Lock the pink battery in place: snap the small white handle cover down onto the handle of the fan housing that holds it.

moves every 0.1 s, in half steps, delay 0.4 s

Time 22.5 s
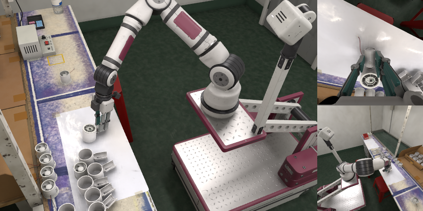C546 R443747460485598486569500428027e498637524

hold
R502508501
R502500501501500498500
R500494500509500492500
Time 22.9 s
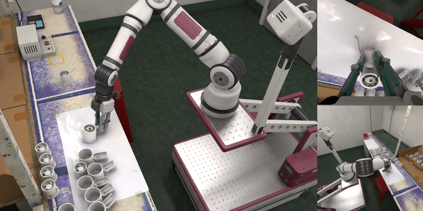C546 R442747460485598486569500428027e498637524

R496486495516500485500
R494482491519500482500
R494482491517500480500
R496488495511500488500
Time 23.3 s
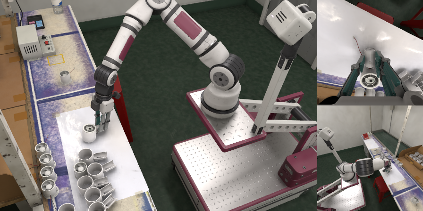C546 R442747460487598488569500428027e497637523

hold
R502494501
hold
hold
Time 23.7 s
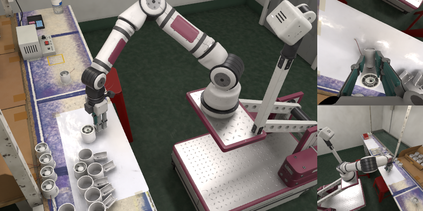C546 R441745459499600499569500428027e493639517

hold
hold
R503496500
hold
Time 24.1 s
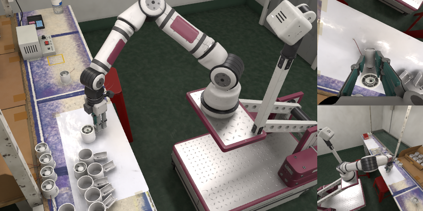C546 R441744459499600500569500428027e492640515

hold
R500496500
hold
hold
